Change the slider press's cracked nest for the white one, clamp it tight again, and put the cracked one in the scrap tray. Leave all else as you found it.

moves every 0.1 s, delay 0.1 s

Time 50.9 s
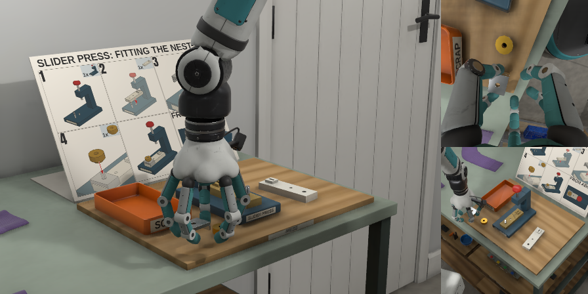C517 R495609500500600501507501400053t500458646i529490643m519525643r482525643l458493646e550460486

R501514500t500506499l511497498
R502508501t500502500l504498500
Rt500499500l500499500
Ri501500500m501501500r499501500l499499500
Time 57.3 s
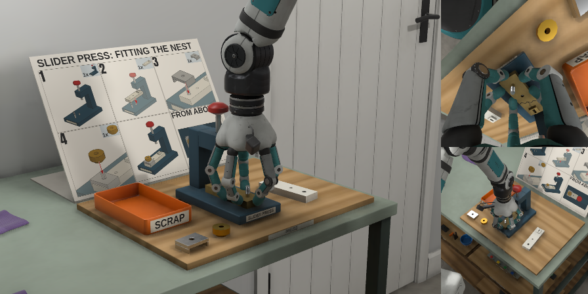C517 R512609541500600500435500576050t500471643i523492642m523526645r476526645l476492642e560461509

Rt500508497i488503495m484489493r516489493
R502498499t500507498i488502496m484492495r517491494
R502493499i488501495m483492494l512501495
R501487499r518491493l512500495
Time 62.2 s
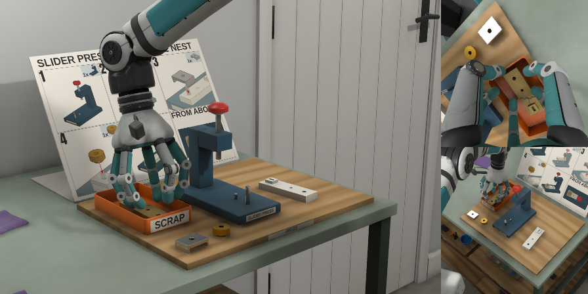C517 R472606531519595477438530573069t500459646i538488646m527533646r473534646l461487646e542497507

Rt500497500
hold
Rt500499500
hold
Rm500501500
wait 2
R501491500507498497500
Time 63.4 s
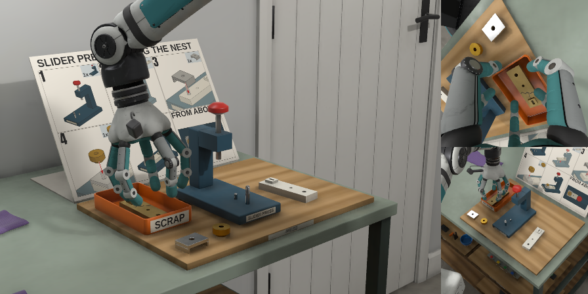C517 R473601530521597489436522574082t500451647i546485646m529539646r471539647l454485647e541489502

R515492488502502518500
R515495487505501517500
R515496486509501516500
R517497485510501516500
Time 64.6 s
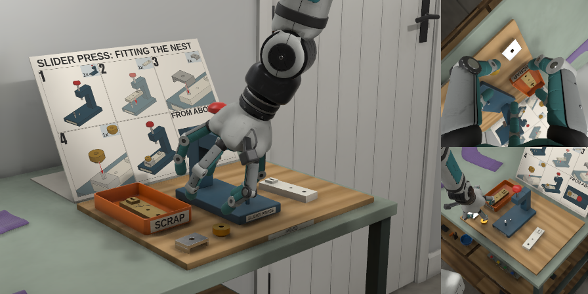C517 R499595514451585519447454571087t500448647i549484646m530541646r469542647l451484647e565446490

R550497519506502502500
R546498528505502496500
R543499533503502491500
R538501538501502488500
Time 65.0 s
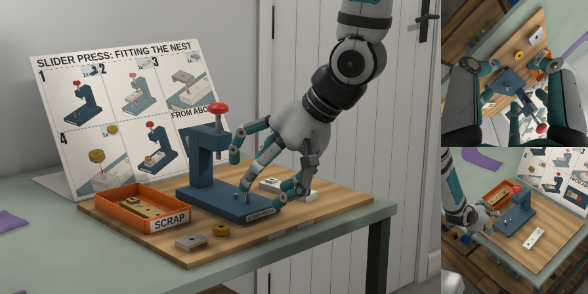C517 R520593521448581527451445568087t500448647i549484646m530541646r469542647l451484647e571443494

R534505541500501485500
R527508541498500483500
R519511539495499482500
R511511532493499485500
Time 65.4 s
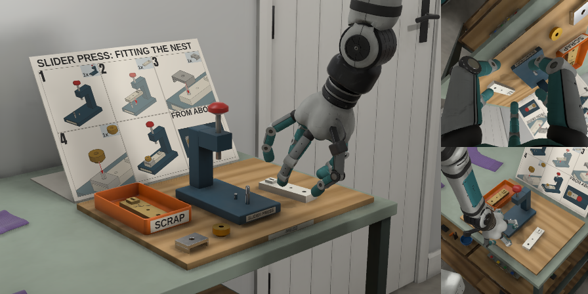C517 R535595537465590527442456568087t500448647i549484646m530541646r469542647l451484647e579441503

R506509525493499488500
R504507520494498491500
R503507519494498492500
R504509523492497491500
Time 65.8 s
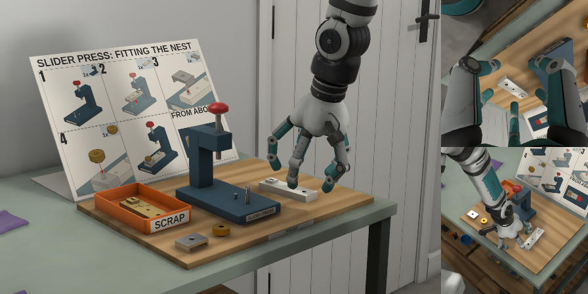C517 R539600548482597518433475570087t500448647i549484646m530541646r469542647l451484647e578445509

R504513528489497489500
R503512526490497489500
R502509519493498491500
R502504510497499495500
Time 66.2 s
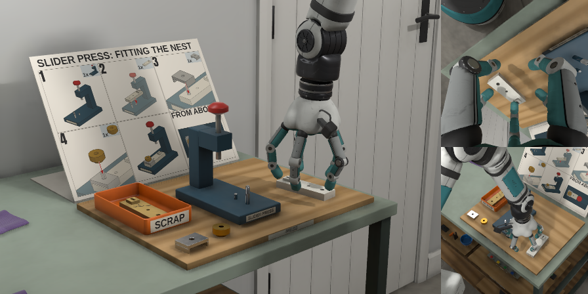C517 R540605558495600503428495570087t500448647i549484646m530541646r469542647l451484647e576453519

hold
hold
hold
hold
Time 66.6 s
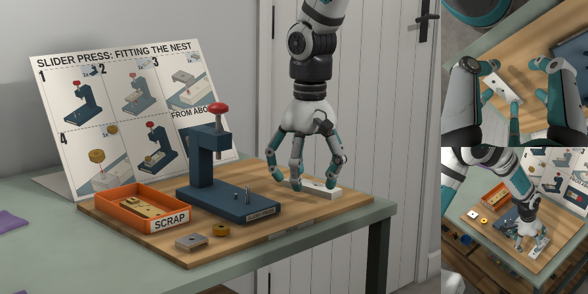C517 R541606560500600500428500569087t500448647i549484646m530541646r469542647l451484647e575456521

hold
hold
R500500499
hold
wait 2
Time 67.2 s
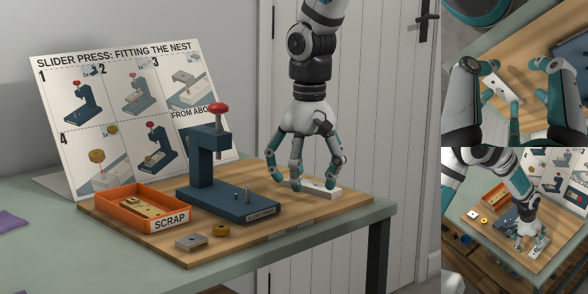C517 R541607560500600500428500569087t500448647i549484646m530541646r469542647l451484647e575456521

R507499501
R514499504500499500500
R522499507
R525499508
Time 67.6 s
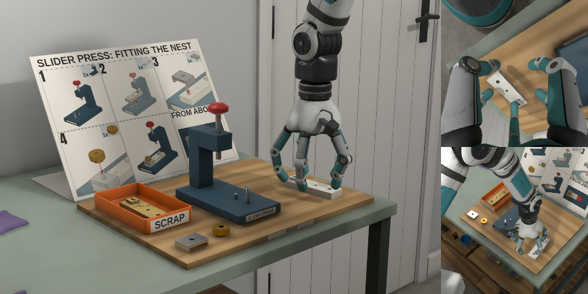C517 R544606561500600500427500568087t500448647i549484646m530541646r469542647l451484647e576456521

R522499506
R516499504
R508499502
hold
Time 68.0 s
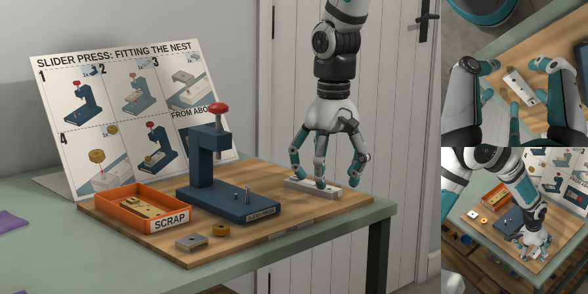C517 R552606564500600500427500568087t500448647i549484646m530541646r469542647l451484647e581454524

R501499500
hold
hold
R501499499
hold
R501499499
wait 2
R501506500
R501514500
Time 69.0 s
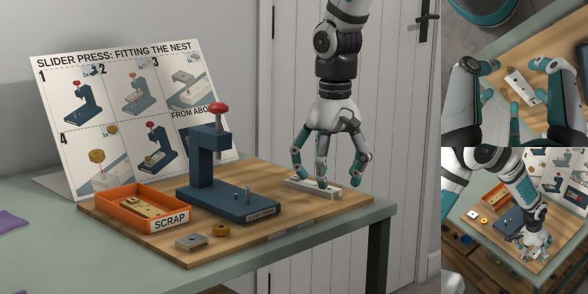C517 R553606564500600500427500568087t500448647i549484646m530541646r469542647l451484647e581454524

R501517500
R500515500
R501508499
R501502499
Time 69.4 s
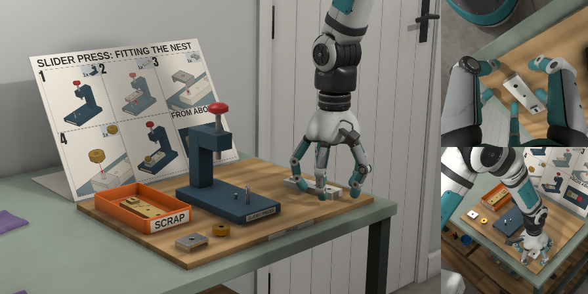C517 R553613564500600500427500568087t500448647i549484646m530541646r469542647l451484647e579459527

hold
Rt500502500i499501500m499499500r501499500l502501500
Rt500505500i495502500m497496500r503496500l505502500
Rt500508500i492503500m495493500r505493500l508503500
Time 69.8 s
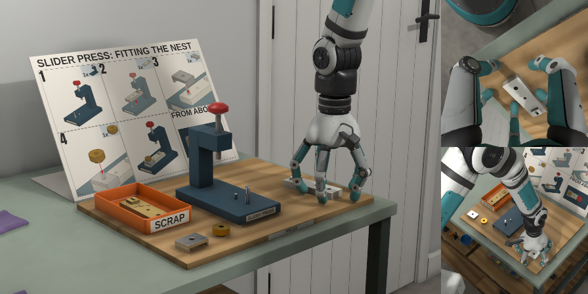C517 R553614564500600500427500568086t500449647i549484646m530541646r469542647l451484647e579459527

Rt500510500i489503500m494491500r507491500l510503500
Rt500511500i489503500m493491500r507490500l511503500
Rt500512500i489504500m493491500r507490500l512504500
Rt500512500i489504500m500501500r500500499l512504500
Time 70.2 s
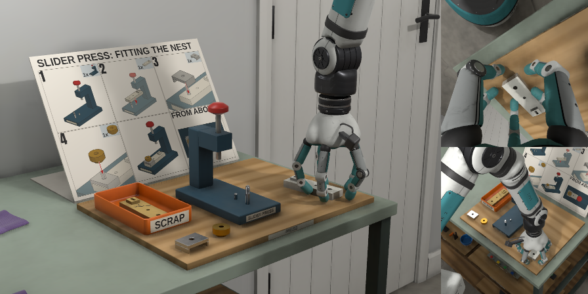C517 R553614564500600500427500568064t500461647i538488647m524532647r475533647l462488647e579459527

Rt500500499i498501499m497498499r504498498l502501499
Rt500502498i494502497m493493497r508493496l506502497
Rt500506495i488504493m487485493r513485493l512504493
Rt500512495i484505492m485483491r515482491l516505492
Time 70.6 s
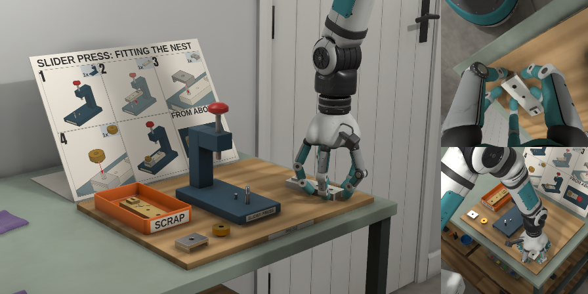C517 R553614564500600500427500568056t500466645i530490645m524529646r476528646l470490645e579459527

Rt500509496
Ri492502496r515490493l507502496
R501495499i493502497m486490494l507502497
R501490499
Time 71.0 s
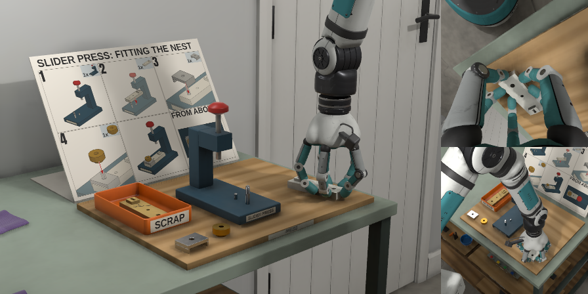C517 R553613564500600500427500568048t500470644i524493642m523523644r477523644l476492642e579459527

R500484500m486491494
R500482500
R501484500
R501489499
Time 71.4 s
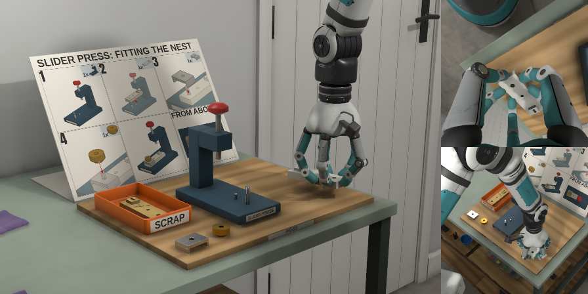C517 R553607564500600500427500568048t500470644i524493642m523523644r477523644l476492642e581455525

R501494499
hold
hold
hold
R495497495i493501497m485491494r516491493
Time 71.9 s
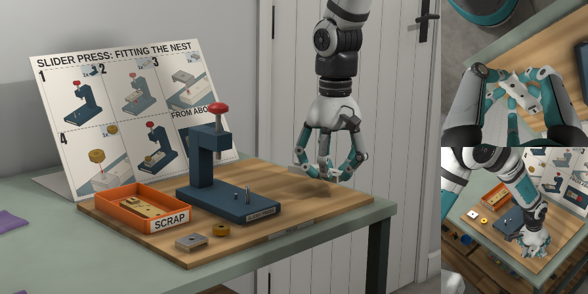C517 R553605564500600500427500568048t500470644i524493642m523523644r477523644l476492642e582454523

R487496490500501500500
R478494483500503500500
R471492477501504501500
R465490472501504501500
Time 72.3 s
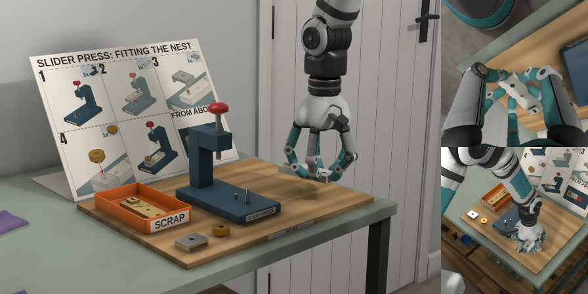C517 R546604559500600500429500570048t500470644i524492642m523523645r477523644l476492642e579453521

R461490469500504501500
R459491468500504502500
R460493467500503501500
R464495470500502501500
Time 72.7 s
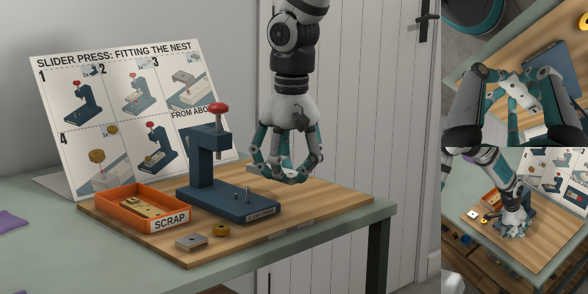C517 R529600546499600501433498575048t500470644i524492642m523523645r477523644l476492642e572451512

R468497475r517491493l507501497
R475499488
R480499501
R485499510m484492493
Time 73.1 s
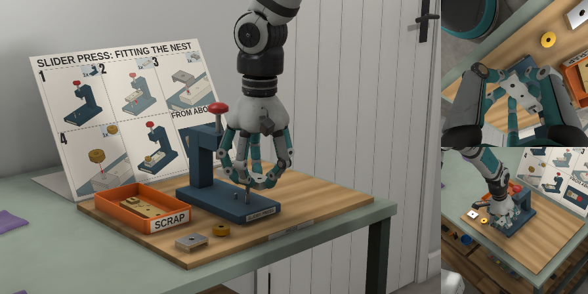C517 R516600538499600501434498575048t500470644i524492642m523523645r477523644l476492642e565453505

R490499511
R495499507
hold
R501499500
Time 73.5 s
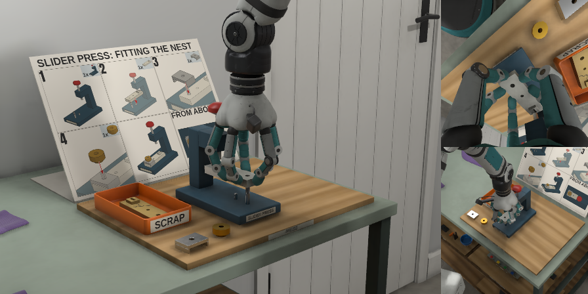C517 R511600542498600501434498575048t500470644i524492642m523524644r477523644l476492642e564455507

hold
Rr518492493
hold
R501499501
Rm483492493
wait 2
R502500500501501501500
R503502499
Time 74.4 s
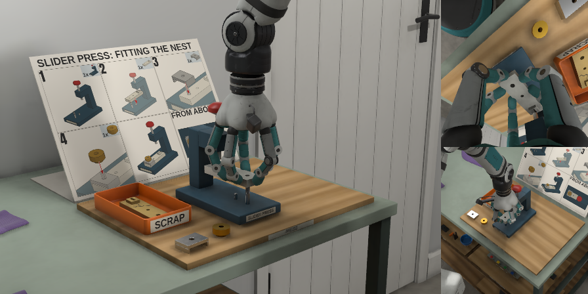C517 R511600542498600501434498575048t500470644i524492642m523524644r477523644l476492642e564455507

R503502499
R502502501
R501501501r519492492
R499500500
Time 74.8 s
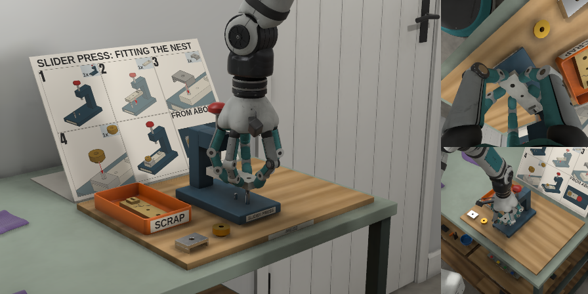C517 R512601542498600502435497576048t500470644i524492642m523523644r477523644l476492642e564456507

R499500499
R500500498
R502500499m482493493
R503500499
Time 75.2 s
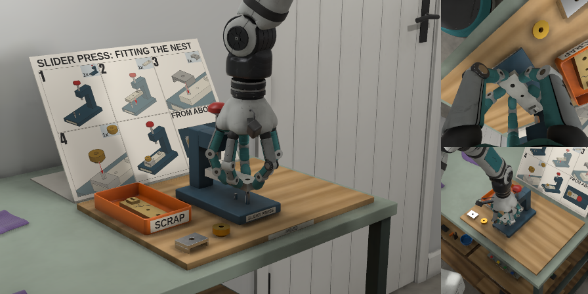C517 R512601542498600502435497576048t500470643i524492642m523524644r477524644l476492642e563456507

R503501500i493501498l506500498
R502502500
R501502500
R501501500
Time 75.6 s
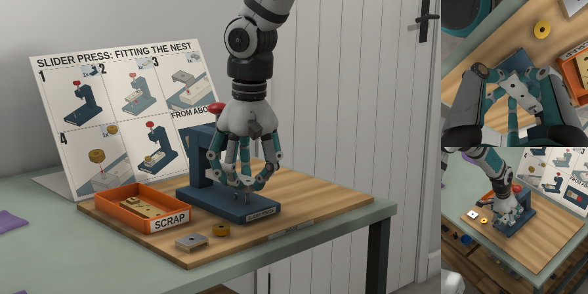C517 R512602542497600502435497576048t500470643i524492643m523524645r477524644l476492642e563456507

hold
hold
R501505500
R501510500
R501512500i493501497
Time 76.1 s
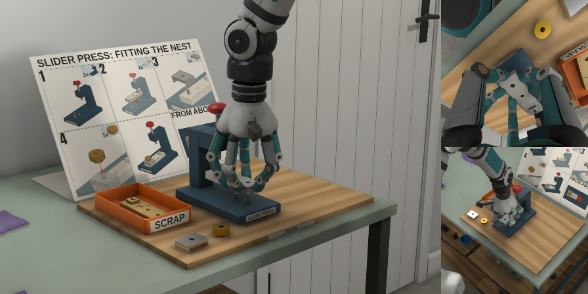C517 R512603542498600502435497576048t500470643i524492643m523524645r477524644l476492642e562457508

R501510500r519492492
R501508500
R502508500m481493493
hold
